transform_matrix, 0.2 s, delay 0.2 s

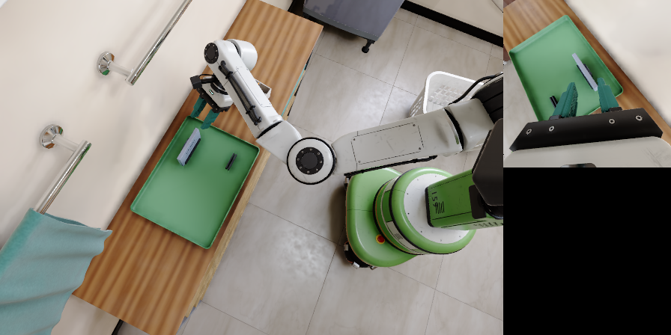R 948 -78 144, 44 46 -77, 72 -70 0, 39. Base. Camera 800 310 937, -2 -31 -95, -99 -10 6
matrix: 0.537 0.716 0.445 0.948 0.550 -0.698 0.460 -0.078 0.640 -0.002 -0.769 0.144; gripper: 0.039
base: 0.000 0.000 0.000

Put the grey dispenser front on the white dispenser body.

matrix: 0.357 0.884 0.302 0.976 0.675 -0.468 0.570 -0.040 0.645 0.001 -0.764 0.148
